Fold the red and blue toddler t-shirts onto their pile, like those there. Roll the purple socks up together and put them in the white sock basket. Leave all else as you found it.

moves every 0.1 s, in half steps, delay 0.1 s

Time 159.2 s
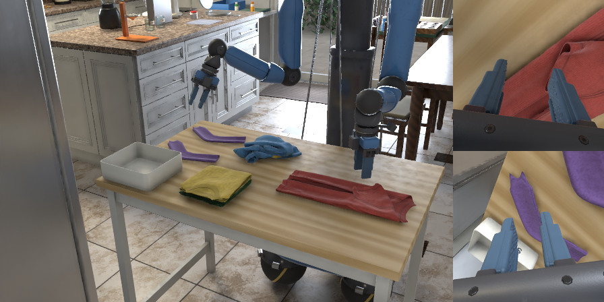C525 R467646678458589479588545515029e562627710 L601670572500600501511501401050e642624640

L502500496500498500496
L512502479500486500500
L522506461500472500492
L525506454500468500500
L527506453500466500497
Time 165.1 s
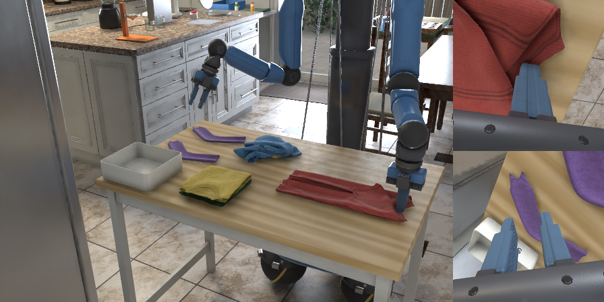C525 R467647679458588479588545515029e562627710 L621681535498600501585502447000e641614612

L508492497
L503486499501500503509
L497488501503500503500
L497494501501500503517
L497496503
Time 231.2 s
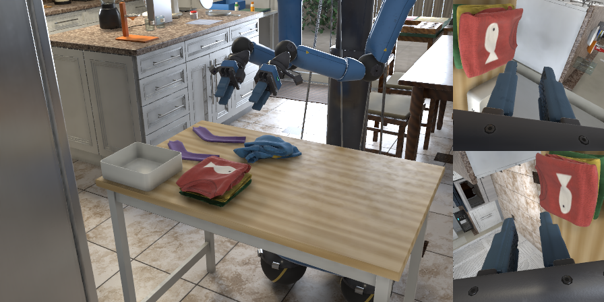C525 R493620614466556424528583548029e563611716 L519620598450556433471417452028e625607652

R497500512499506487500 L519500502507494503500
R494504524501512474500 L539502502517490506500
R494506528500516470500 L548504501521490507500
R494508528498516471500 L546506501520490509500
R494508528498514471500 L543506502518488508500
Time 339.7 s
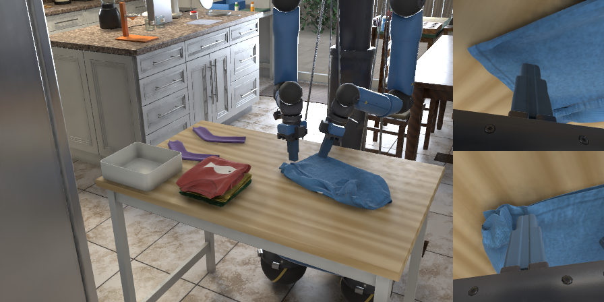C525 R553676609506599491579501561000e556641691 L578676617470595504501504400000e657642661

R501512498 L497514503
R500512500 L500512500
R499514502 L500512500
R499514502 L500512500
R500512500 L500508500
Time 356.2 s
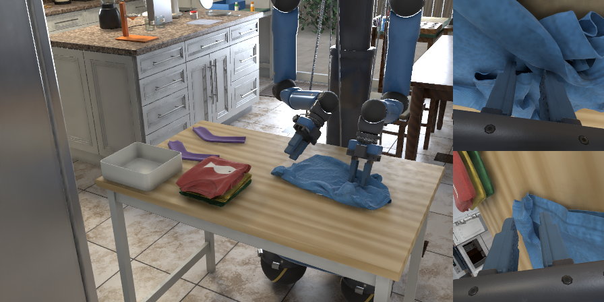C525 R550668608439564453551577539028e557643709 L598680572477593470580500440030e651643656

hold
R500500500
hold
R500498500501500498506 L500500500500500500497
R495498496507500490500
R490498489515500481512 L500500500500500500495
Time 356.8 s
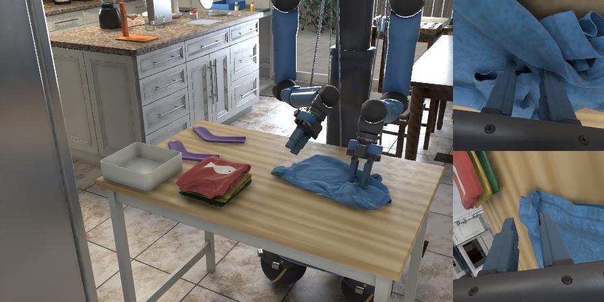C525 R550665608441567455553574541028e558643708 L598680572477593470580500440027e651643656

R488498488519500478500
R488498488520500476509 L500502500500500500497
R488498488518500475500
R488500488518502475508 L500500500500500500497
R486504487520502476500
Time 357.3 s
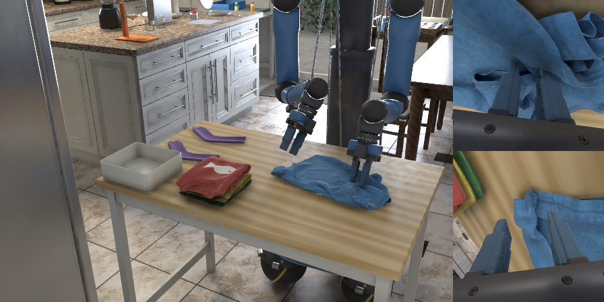C525 R547665605457584467567554551052e559642700 L598680572478593470580500440019e651643656

R487506485520500476509 L501500498
R487508485517500477500
R485512485517500477508 L503500499500500500496
R487514485520500476500
R490514487520500476504 L501500498500500500497
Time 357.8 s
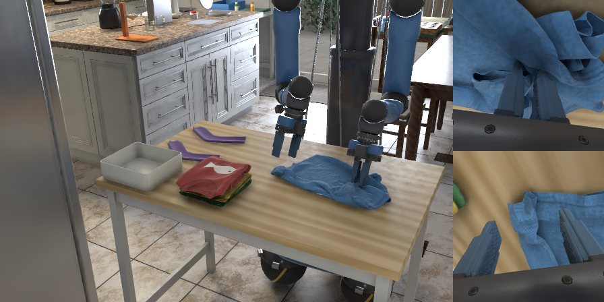C525 R543667601478596483576528558070e558640687 L598680571478593470580500440015e651643656

R491512490516500479500 L501500498
R492512492515500481503 L501500498500500500497
R494514493515500481500
R496514494513500480503 L500500500500500500497
R497516497513500482500
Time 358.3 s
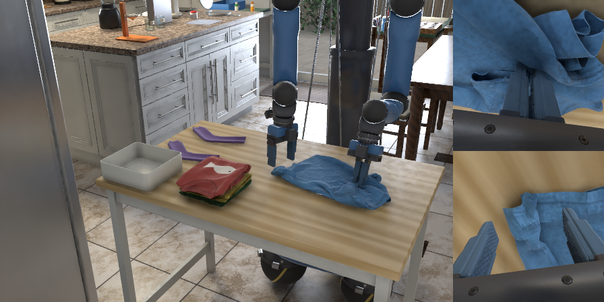C525 R541672598500600500579500561080e552636674 L599680571478593470580500440003e651643656

R496520498514500484500
R499528497509500489500 L501498498
R501534498 L503498499
R504528502
R505518504
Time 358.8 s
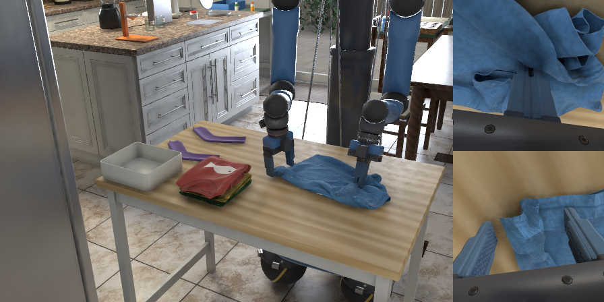C525 R541679598509599507579489560080e550634671 L599679571478593470580500440003e651643656

R503508503
L500500500
hold
hold
R509498510 L500494500
R516496518 L503488499
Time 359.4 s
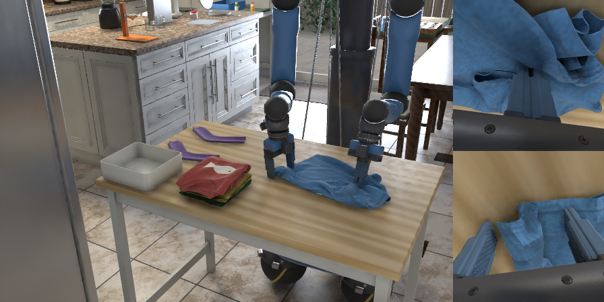C525 R542680598508599506579490560080e551634672 L599679571478593470580500440003e651643656

R517492516499500502500 L503486499
R514486513497500503500 L503486497
R513486510497500503500 L503490497
R512488508498500504500 L505492498
R510490507498500504500 L505494498
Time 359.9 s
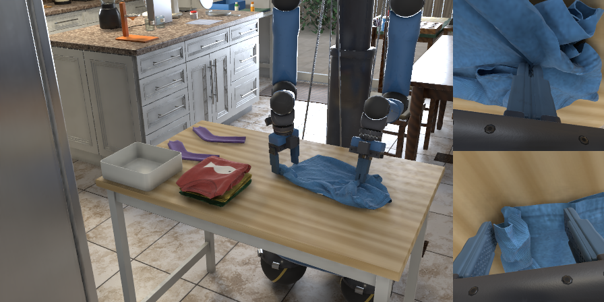C525 R546677602506600504579493561080e553637677 L600676570478593470580500440003e651643655

R509492509497500503500 L503494497
R509494509496500505500 L505494498
R510494507498500505500
R510494507498500505500 L506498501
R509496509496500505500 L507496499
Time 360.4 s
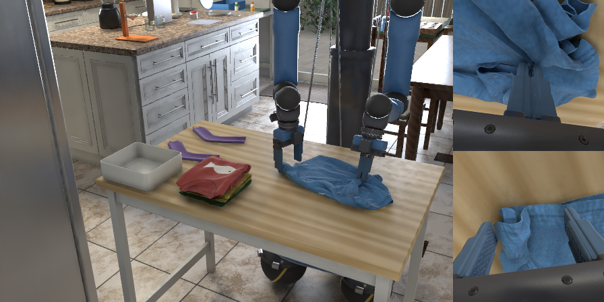C525 R548676604502600501579498561080e555638680 L601675570478593470580500440003e651643655

R506498505
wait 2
R500500500
hold
L500502500
L503508499
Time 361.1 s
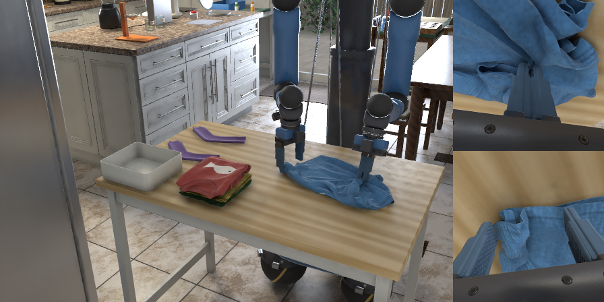C525 R550675605500600500579500561080e555638682 L602675570478593470580500440003e651643655

L508516497
L508518497
L505516498500500500505
L503510499
L500504500500500500509
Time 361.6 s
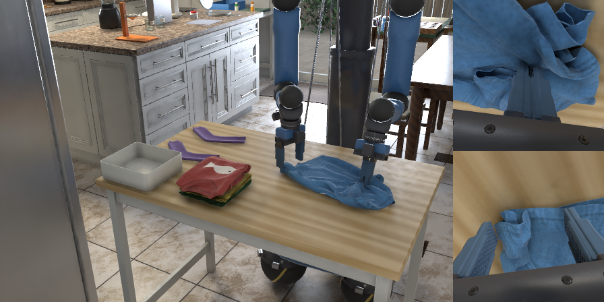C525 R550675605500600500579500561080e555638682 L603678569478593470580500440003e651643656

L500500500
L500498500
hold
L500498500500498500510
L500498500
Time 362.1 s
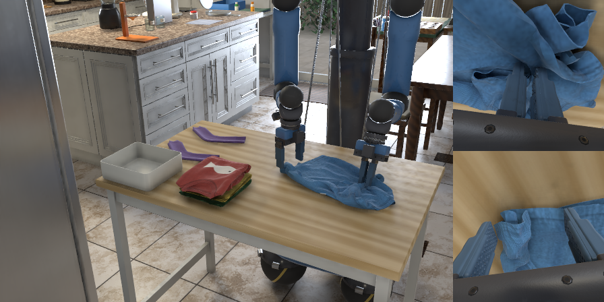C525 R550675605500600500579500561080e555638682 L603679569478593470580500440012e651643656

L500496500500500500504
L502488501
L503480503
L502476505
L503472508
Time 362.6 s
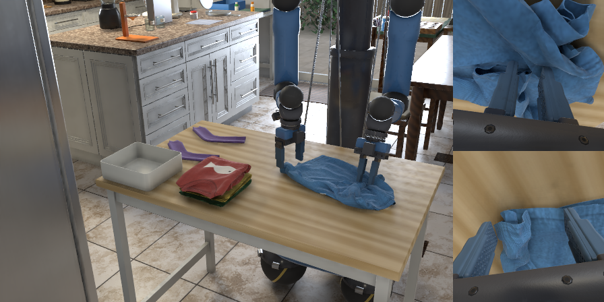C525 R550675605500600500579500561080e555638682 L603676569478593470581500441026e651643656

L506470511
L506472511
L504482506
hold
hold
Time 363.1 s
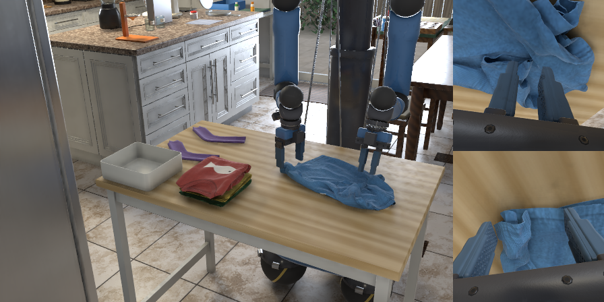C525 R550675605500600500579500561080e555638682 L604669571478593470581500441026e651643656

L500500500
R502500501
R507506499503500497500
R510514498506500492500
R508518497507500490500
R503518497506500492500
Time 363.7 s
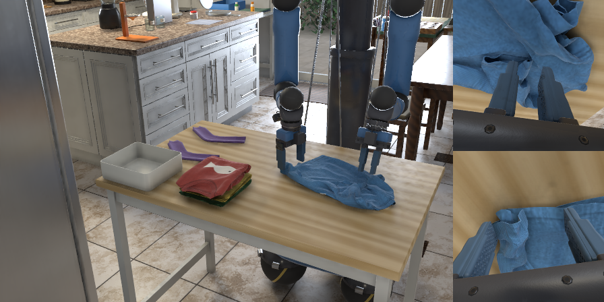C525 R551677605503600502579496561080e555638681 L604669571478593470580500441026e651643656

R501516498
R498512499
R491506496
R484504491
R478504486
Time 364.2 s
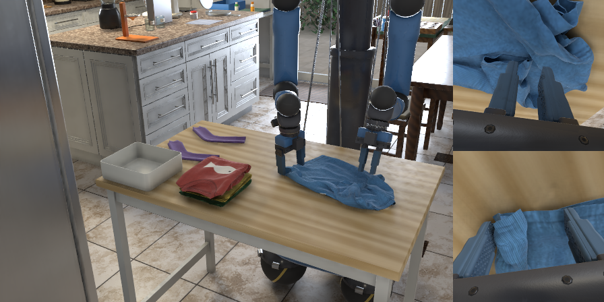C525 R550680604507600504579492561080e554637679 L604669572478593470580500441026e651643656

R472504483
R472504485
R473502486
R473502486
R473504488
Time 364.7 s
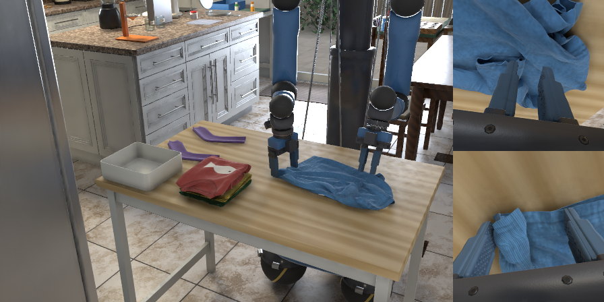C525 R543680599507600504579492561080e552635674 L604669572478593470580500441026e651643656

R473504488
R474502489
R484504493
hold
hold
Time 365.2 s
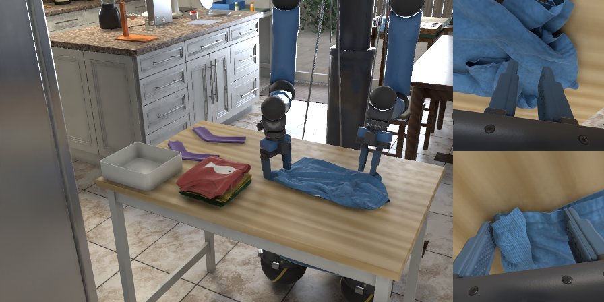C525 R538680597507600504579492561080e550634671 L604669571478593470580500441026e651643656

hold
hold
R497498501503498499500
R499494502503496499500
R500494504502496501500
R505494509499496502500
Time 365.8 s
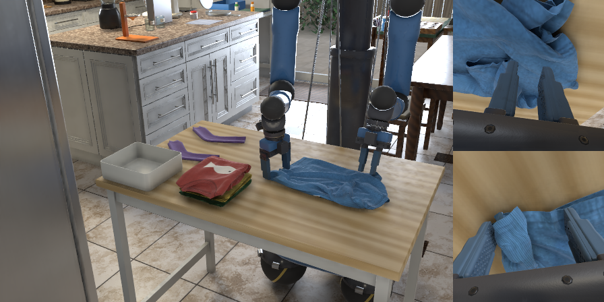C525 R538680597507600505578492562080e550634671 L604669571478593470580500441026e651643656

R509494510499496502500
R510496511499496502500
R510498513497494501500
R510500513497494501500
R510500513498494504500
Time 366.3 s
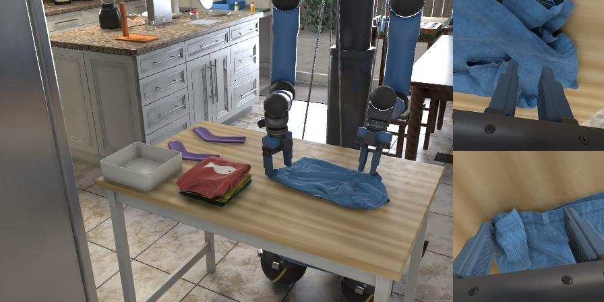C525 R540679599505600504575493565080e551635674 L604669571478593470580500441026e651643656

R511502514498494504500
R513502515497494501500
R511500514497494501500
R507500510
hold
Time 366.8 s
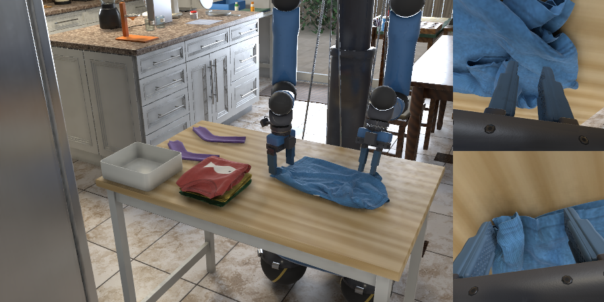C525 R543679603502600502571497570080e553638680 L604669571478593470580500441026e651643656

hold
hold
hold
R499484497495500506500
R496468494489498510490
R491466490491486509500
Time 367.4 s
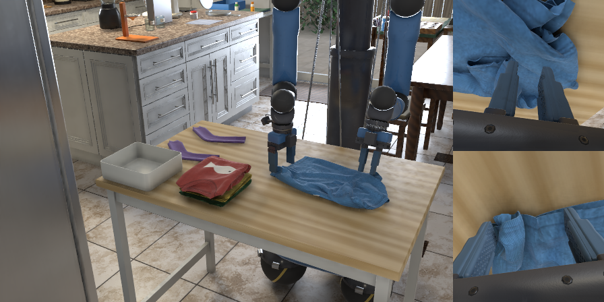C525 R543677603499600499571501570080e553638680 L604669571478593470580500441026e651643656

R489472486495472506480
R486480483497466507500
R483486484498466505482
R486492487498468504500
R488496488501468503496
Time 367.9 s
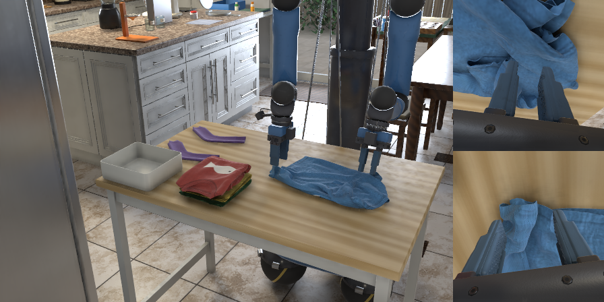C525 R539671599494600494550508586057e553637678 L604669571478593470580500441026e651643656

R490498489502468501500
R491500490503470499497
R491500490503470499500
R491500491502470501496
R491500491502470501500
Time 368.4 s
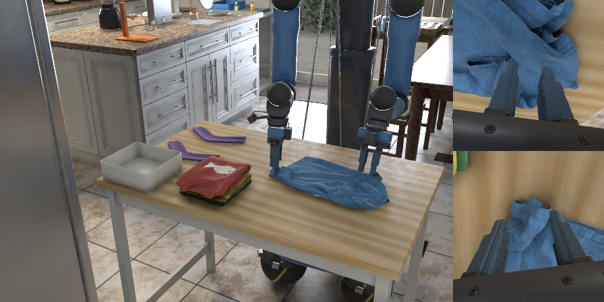C525 R536671596496600495522506597046e552636675 L604669571478593470580500441026e651643656

R492498492504470502497
R492498492504470502500
R492500492502468501500
R492502492503468499500
R492502492503470499497
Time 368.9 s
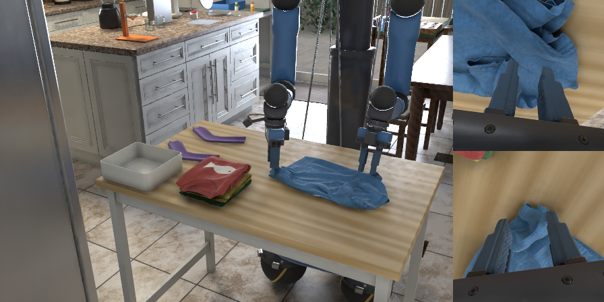C525 R534671594497600496493504600043e551634672 L604669571478593470580500441026e651643656

R492502492503470499500
R492504494503468497500
R492506494503468497500
R494506495503468499497
R494506495503468499500
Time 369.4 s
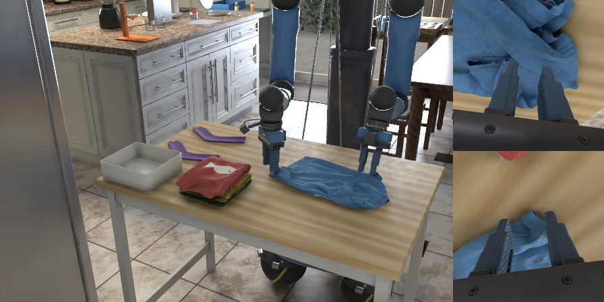C525 R532672592499600499463501593037e549633669 L604669571478593470580500441026e651643656

R494508495503472499500
R497506497501482498500
hold
hold
R498504504500510500497
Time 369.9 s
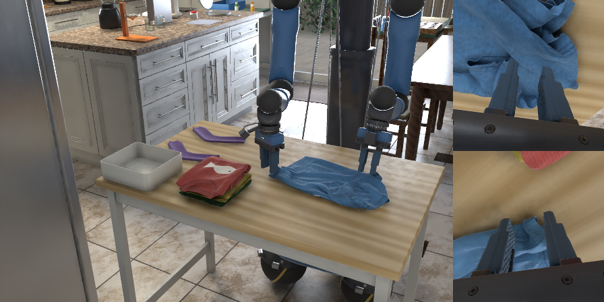C525 R531673591501600500448500585037e548632667 L604669571478593470580500441026e651643656

R498512504500518500500
R497518503500520500500
R497520501500520500496
R499522502
R499522502500504500500
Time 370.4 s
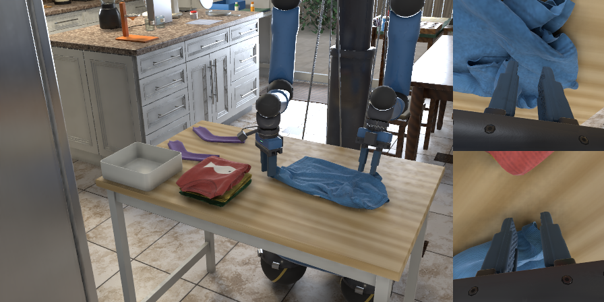C525 R530678592501600500461500592030e548632668 L604669571478593470580500441026e651643656

R500520500
R502514501
R502506501
hold
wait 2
R500500500500500500492
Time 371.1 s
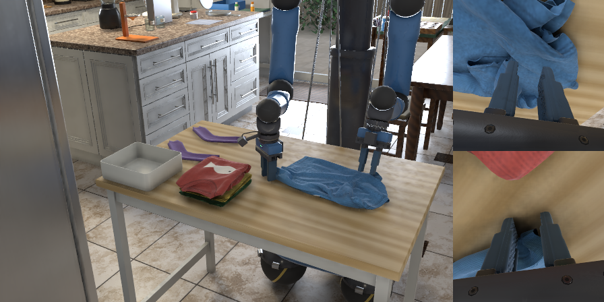C525 R531681592501600500462500592030e548633669 L604669571478593470580500441026e651643656

hold
hold
hold
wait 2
R500500500499500502495
hold
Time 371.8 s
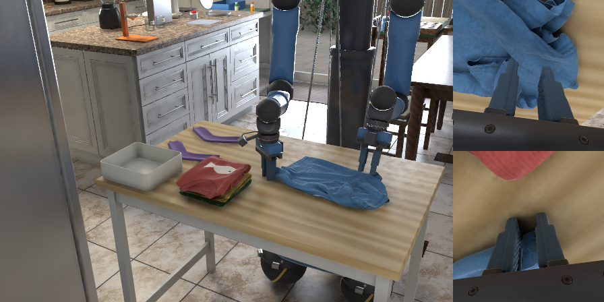C525 R530681592500600500462500592017e548633669 L604669571478593470580500441026e651643656

R502500501500500500500
hold
R500500500500500500494
hold
hold
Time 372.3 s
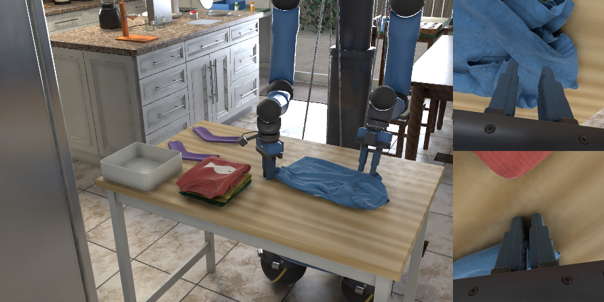C525 R531681592500600500462500592011e548633669 L604669571478593470580500441026e651643656

hold
R500500500500500500497
hold
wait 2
R502500501500500500495
hold
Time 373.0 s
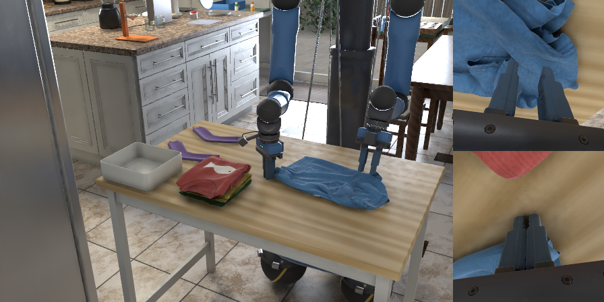C525 R531681592500600500462500592003e548633669 L604669571478593470580500441026e651643656

hold
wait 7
R497484497500490500500
R494468495500480500500
R491464491497478501500
R490470493496480505500
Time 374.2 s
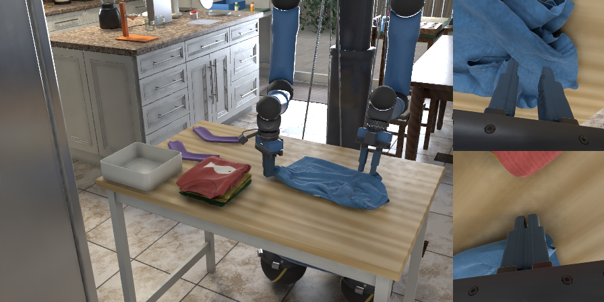C525 R530678591500600500455500589003e548632668 L604669571478593470580500441026e651643656

R490472493496480505500
R492474494496480505500
R490474493493480510500
R491474496492480514500
R495474498490482513500
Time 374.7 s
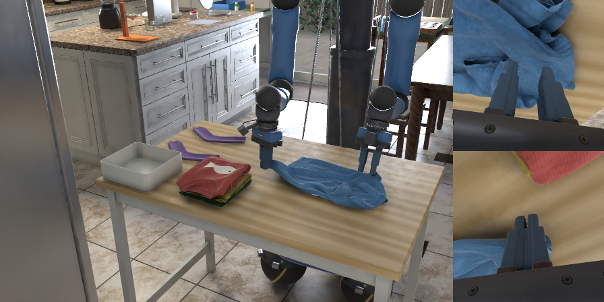C525 R527670589495600495439501579003e548632668 L604669571478593470580500441026e651643656

R497478497491484511500
R497486497495490506500
R498494499
hold
hold
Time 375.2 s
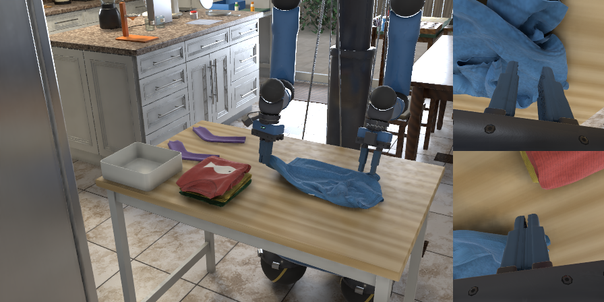C525 R526666589488599488430500572003e549633670 L604669571478593470580500441026e651643656

hold
hold
R500500500503500503500 L479496521502504501494
R500500500506502507500 L460492541504506502489
R500498500508504508500 L452494549506508501500
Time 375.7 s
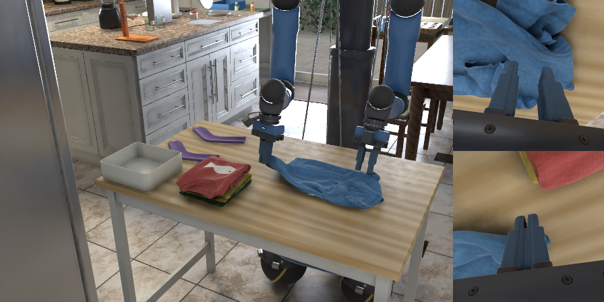C525 R526666589485598490431497572003e550633669 L600669576477593472579501439024e652643657

R500498500509504509500 L449496550506508501486
R500500500509502509500 L446498553505508502500
R500500500509504509500 L447500555505510502500
R500498500509504509500 L446502557508510501500
R502498501508504508500 L443504558508510501490
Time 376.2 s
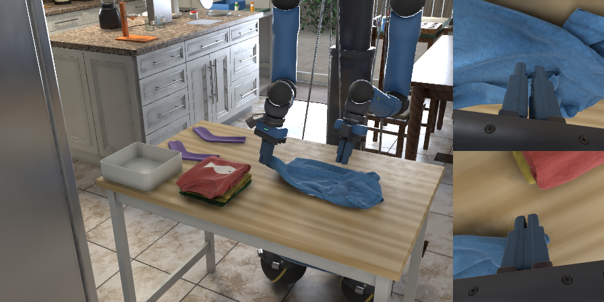C525 R526666588478598498434486574003e551631666 L587668589474594478574505433010e652643657

R502500501508504508500 L442504555508510501500
R500500500509504509500 L445504554505508502500
R498500499510504507500 L446508553505508502500
R499500502508504506500 L448512549505508502500
R500498500508502508500 L448514547505506502500
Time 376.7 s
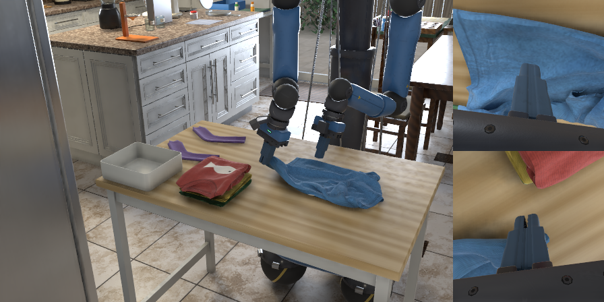C525 R526666589472596508438476575003e552629662 L572670604472595486569509428000e650643656

R500498500508502508500 L451518546506506501500
R500500500508504508500 L459520539504506500500
R501500503508504508500 L465522528504506502500
R502498501 L477528518
L486530511
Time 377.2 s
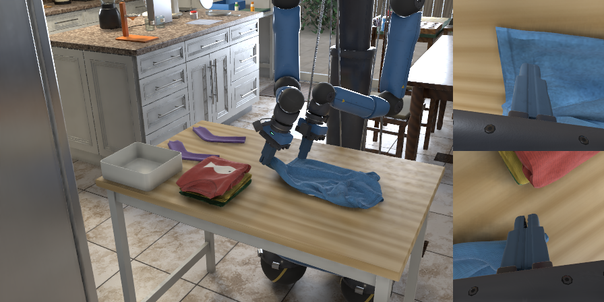C525 R526666589466593515442467575003e553627658 L560676614471595491565513425000e646642654

L495522506
L498514504
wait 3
L500502500
hold
R499496497497500501500
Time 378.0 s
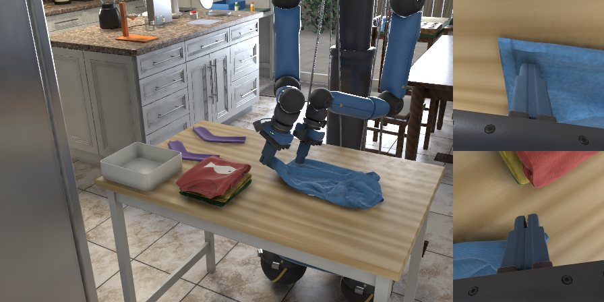C525 R526666589466593515442467575003e553627658 L559680615470595491565513425000e646642655

R497492492495500502500 L500504500
R497490488492498503500
R498488486492498503500
R497488488492498503500
R497488488490498502500
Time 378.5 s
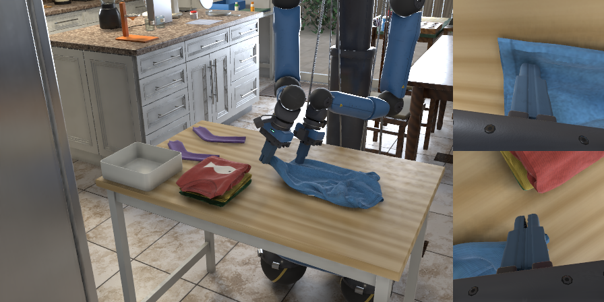C525 R526663586464593509442470576003e553627658 L559680615470595491564513425000e646642655

R497490488491498500500
R497490488493498501500
hold
R499498497
hold
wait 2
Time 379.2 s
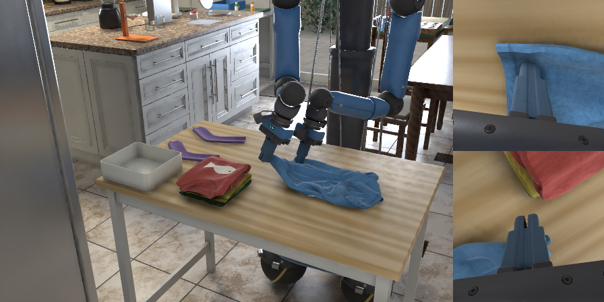C525 R525661583463593502441474577003e553627659 L559680615470595491564513425000e646642655

R501512494502498496500
R500524489505496494500
R500526489508494492500
R503526488508494492500
R503528488506494492500
